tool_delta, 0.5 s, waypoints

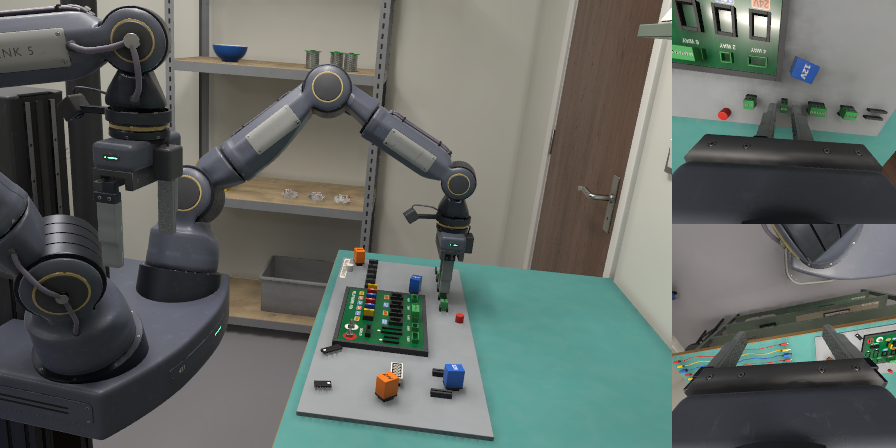R -210 244 664, 0 100 0, 22 0 98, 110. L 260 481 1157, -1 100 0, 8 0 100, 21. Base. Camera 526, 2 30 95, 100 -7 0

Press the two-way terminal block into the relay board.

R500500500500500500500 L499500512500500503500 B500500500
